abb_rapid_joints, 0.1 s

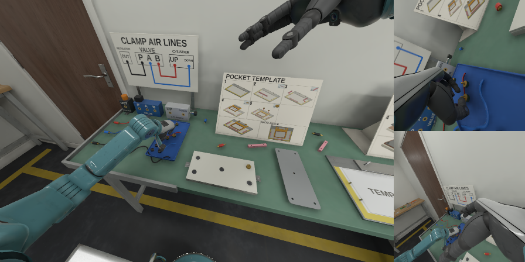R joints 93 32 -36 105 -85 78 -106, 442 -29 446, -31 77 -55, 93 36 -3, 96, tips 15 -12 123, 21 106 124, 4 106 125. L joints 36 35 -28 106 20 -71 8, 578 266 20, 22 25 -94, -92 36 -12, 6, tips 18 -31 106, 18 -62 108, 7 -43 74. Torso joints 281. Base. Head 13 43. Camera 159 18 491, 71 16 -69, 22 -98 0
T_ROB_R: MoveAbsJ [93.0,32.2,-36.3,105.2,-84.8,77.6,-105.9], vmax, fine, tool0;
T_ROB_R: g_MoveTo 96.0;
T_ROB_R: Set_thumb [15.0,-12.0,123.1];
T_ROB_R: Set_index [21.2,105.6,124.3];
T_ROB_R: Set_middle [4.0,106.3,125.3];
T_ROB_L: MoveAbsJ [35.7,35.2,-28.2,106.3,20.3,-70.8,7.5], vmax, fine, tool0;
T_ROB_L: g_MoveTo 6.5;
T_ROB_L: Set_thumb [17.7,-31.3,106.3];
T_ROB_L: Set_index [17.9,-62.5,108.1];
T_ROB_L: Set_middle [6.6,-43.2,73.8];
Set_torso [280.9];
Set_base [0.0,0.0,0.0];
Set_head [12.6,43.4];

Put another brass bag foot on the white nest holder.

T_ROB_L: MoveAbsJ [35.3,35.1,-28.3,105.9,19.9,-70.1,7.5], vmax, fine, tool0;
T_ROB_L: g_MoveTo 6.9;
T_ROB_L: Set_index [18.0,-61.5,108.0];
T_ROB_L: Set_middle [6.5,-43.8,73.0];
Set_base [0.0,-0.1,0.0];
